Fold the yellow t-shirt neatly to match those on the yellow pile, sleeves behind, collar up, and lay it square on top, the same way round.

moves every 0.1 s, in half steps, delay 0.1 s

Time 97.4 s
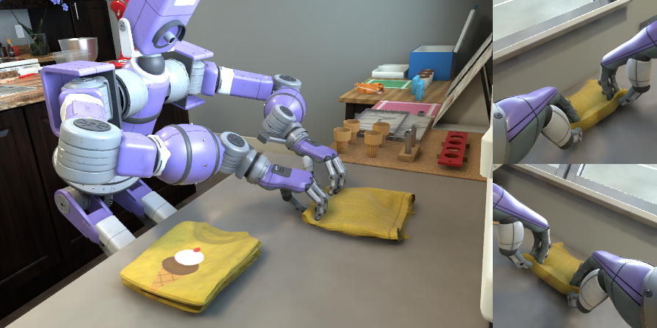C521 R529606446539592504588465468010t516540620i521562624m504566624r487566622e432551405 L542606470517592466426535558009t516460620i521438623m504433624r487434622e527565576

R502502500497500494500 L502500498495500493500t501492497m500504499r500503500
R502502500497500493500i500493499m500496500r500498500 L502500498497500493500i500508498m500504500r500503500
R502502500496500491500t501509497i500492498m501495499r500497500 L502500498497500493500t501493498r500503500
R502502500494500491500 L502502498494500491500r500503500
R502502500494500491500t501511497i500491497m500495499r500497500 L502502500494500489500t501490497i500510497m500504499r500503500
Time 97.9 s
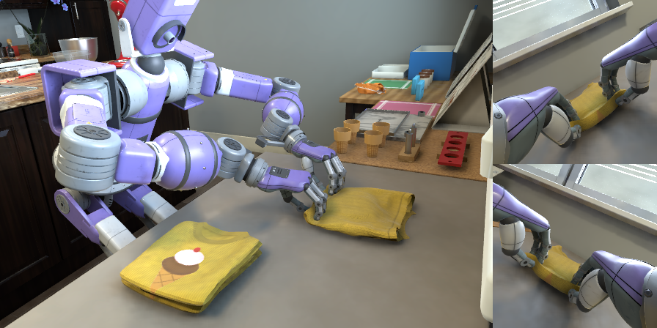C521 R530606446546589500585457470005t517542620i521561624m504562624r487562622e431555405 L543606469524589461429543556005t516458620i521439624m504437624r487439622e526568577

R504502499494500489500m500495499r500497500 L502502500494500489500m500504499
R504502497494500489500t501512496i500489497e498510500 L502502498494500489500t501489496i499511497m500505499r500502500
R504502499496500491500t501513495i499488496m500494498r500497500 Lt501488495i499513496m500505498r500502500
R504500499t500512495i499488496 L502500498499500496500
Rt500511495r500497499 L502500500500500498500i500512496m501505498r500502500
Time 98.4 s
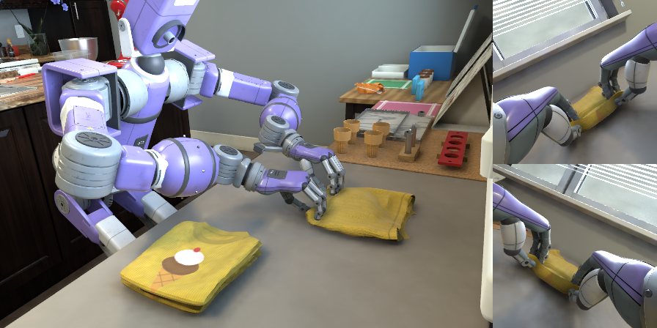C521 R531606446552585497581449472004t517543621i521561625m504561625r487559622e430557405 L543606469530586458433550554003t517457621i521439625m504439624r487441622e525570577

Rt500509497i500489497 Lt500490496m501504499
Rt500508497i500490497m501495499 L500502500t500492497i499510497
Rt500511496i500489496 Lt500489496i499512496m500505499
Rt501515494i499487495m501493498 Lt501486494i499514495m500506498
Rt501516493i499486495m500493497r500498500 Lt501485494r500501499
Lt501484493m500506497
hold
Li499515495r500501500
Rt501516493
R500500500i500485495 L502500500
R502494498500500502500m501493497 L504492499500500502500r500501500
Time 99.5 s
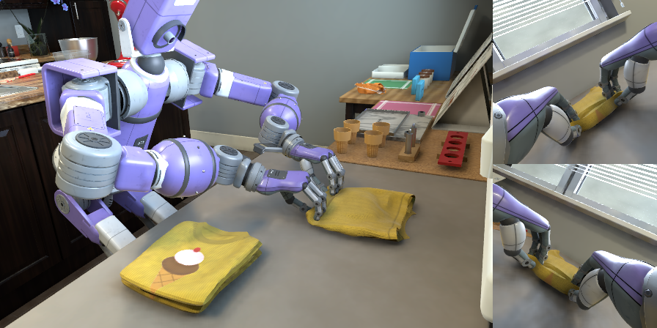C521 R531606445552585497581449472003t517543621i520561625m504560625r487557622e430558405 L543606469531585458433551554003t516457621i520439625m504440625r487444622e525571577

R504486497r500498500 L504484499i500515494m500507498
R503478495501500504500t501517493m500492497 L504478497503500504500r500501500e507478497
R504474497503500506500 L504474497503500506500t501483493e509472494
R506468497503500506500 L506470497503500506500i500516494r500501500
R506466497503500506500i499484494r501498499 L506466497503500506500r500501500
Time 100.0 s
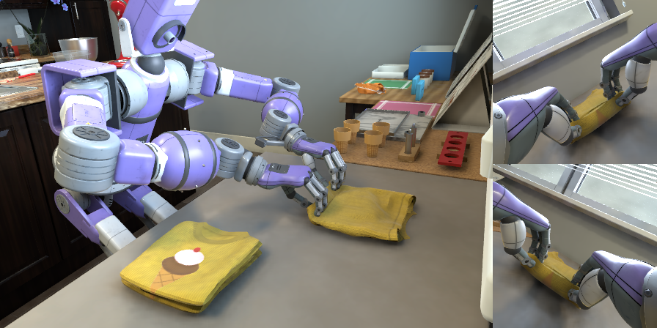C521 R531602445550587498583452472003t517542622i521561625m504560625r487556622e431554405 L544601468528587459432548555003t516458622i521440625m503441625r487444622e526567577

R506462497503500506500t501518492 L506462497503500506500i499516494m501507497
R506460497505500507500e504464501 L504460497503500507500t501482492r500501500
R506458497505500507500r500499500e504458501 L506458497504500509500
R506456497503500507500 L506456497506500509500
R504454497504500509500 L506456497505500507500
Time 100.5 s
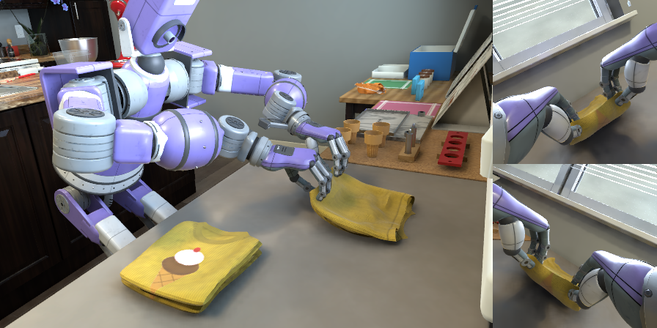C521 R533592444545589501585457470003t516542622i520560625m503559625r488554622e431545405 L545592468523589462429542556003t517458622i521440626m504441625r487445622e528560575

R504452497504500509500 L504452497505500507500e506460491
R504450497506500509500m501492497 L504450497506500509500
R504452497506500509500 L504450497506500511500
R504448497506500511500 L504450497504500511500r500501500
R502450500504500511500e504456509 L502450500504500509500e502484498
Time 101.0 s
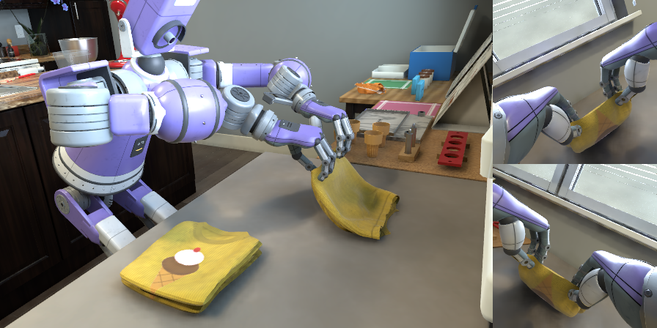C521 R533578443536593506589467468003t516542622i520560625m504559625r488554622e431534406 L546578467514593467425532558003t517458622i521440626m504441625r487446622e530549572

R502448500506500511500e502456510 L502450500506500509500e502466487
R502450500506500511500 L502450500506500511500e501458485
R500450500506500511500 L502448500506500511500e500456490
R500448500504500509500 L500450500506500511500e499466486
R500452500506500509500 L498452500506500511500i499516494e499470484
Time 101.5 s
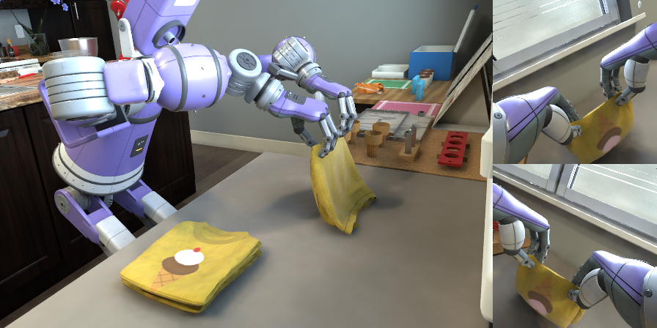C521 R533567444528595510591477467003t516542622i520560625m504559625r488554622e432526408 L546566467506595471423523560003t517458622i521440625m504441625r487446622e530542570

R500454500506500511500 L498452500506500511500
R500456500506500511500 L500456500506500509500
R500458502504500509500 L500458500506500509500
R498460500504500509500 L500460502506500509500
R498464500506500509500 L498464500503500507500
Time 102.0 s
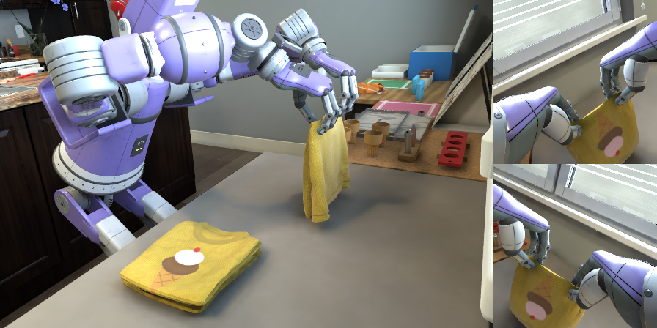C521 R533555444519597515593487466003t516542622i520560625m504559625r488554622e433520411 L545554467497597476422513561003t517458622i521440625m504441625r487446622e529534566

R500468500505500507500e511498506 L498468500503498507500
R500470500503500506500r500499500e513502506 L498470500503500507500
R498474500503500506500 L498474500503500506500
R496478503503500506500 L500478502503500506500
R498486502 L500486502
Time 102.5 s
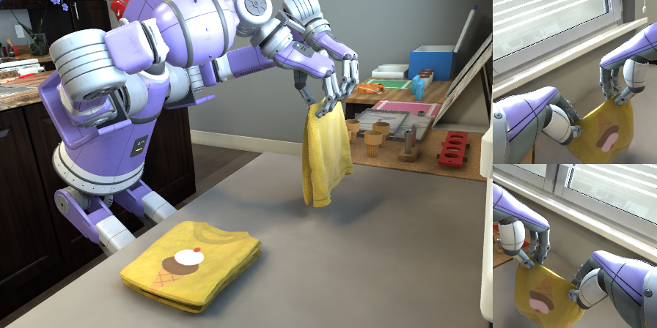C521 R532546444513597519594495466003t516541622i520560625m504559625r488554622e436518412 L545546468491597480421505561003t516458622i521440625m504442625r487446622e529530563

hold
hold
hold
hold
hold
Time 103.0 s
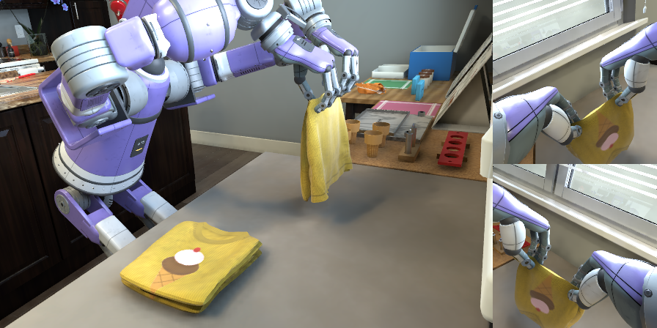C521 R532544445511597520594496466003t516541622i520560625m504558625r488553622e436517413 L545544468489597480421503561003t516458622i521440625m504442625r487446622e528529562

hold
hold
hold
hold
hold
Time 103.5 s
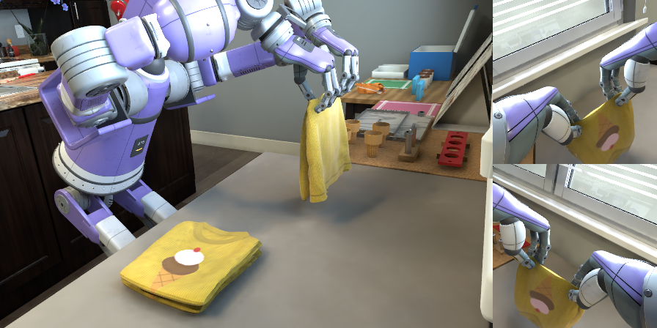C521 R532545445511597520594496466003t516541622i520560625m504558625r488554622e436517413 L545544468489597480421503561003t516458622i521440625m504442625r487446622e528529562

hold
hold
hold
hold
hold
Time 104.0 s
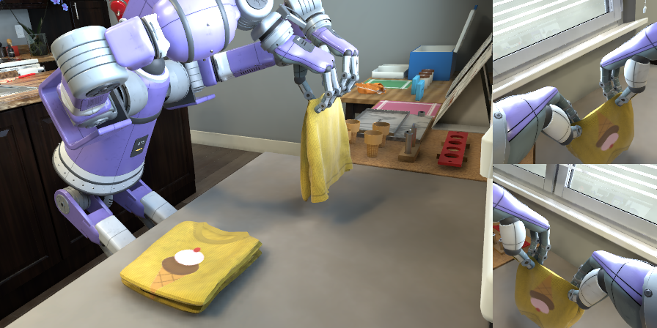C521 R532545445511597520594496466003t516541622i520560625m504558625r488554622e436517413 L545544468489597480421503561003t516458622i521440625m504442625r487446622e528529562

hold
R491500498500504502500 L495500495500504502500
R484500493501508504500 L488500492502506502500
R478500492503510504500 L486500489503508504500
R474500493503510504500e486506491 L483498487503510506500
R470500492503512506500e488514488 L480498483503514506500
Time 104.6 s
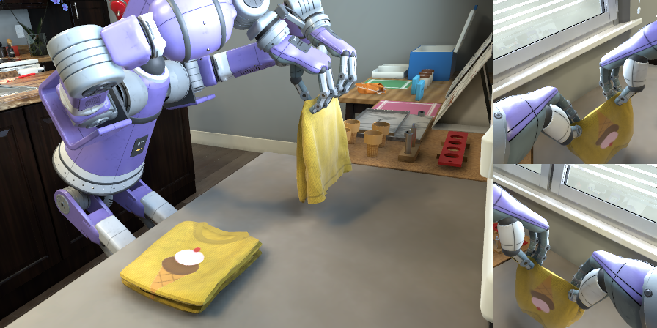C521 R529545444510597520592498461003t516541622i520559625m504558625r488554622e434517412 L543544466487598482423502564003t517459622i521440625m504442625r487446622e528529560

R467498490503514507500 L478498482503514506500
R463498489505516507500 L478500480505516505500
R461498489505516507500t502520491e478504490 L475500478505516507500e495492476
R459498488505518507500e479512488 L473500477505518507500t501480491
R459500490505518507500e480508490 L471498477505518507500
